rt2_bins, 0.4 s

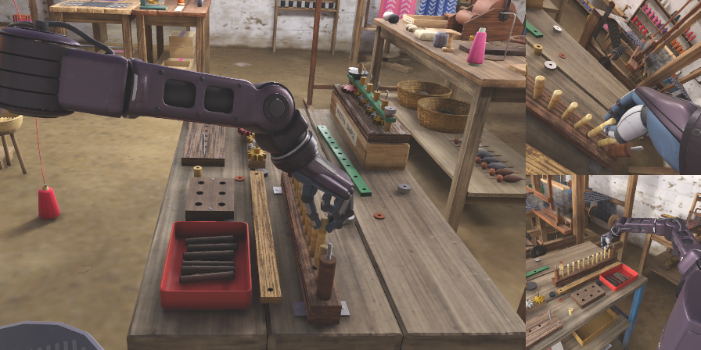R 555 -489 114, 0 0 -100, 94 -34 0, 4, tips 12 30 104, 19 47 105, 5 47 105, -9 36 47, -17 33 44. Base. Camera 218 -1013 482, 37 82 -43, 92 -39 5

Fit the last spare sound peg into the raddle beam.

0 127 128 121 128 128 128 255 128 128 128 128 128 128 128 128 128 128 128 128 128 128 128 128 128 128
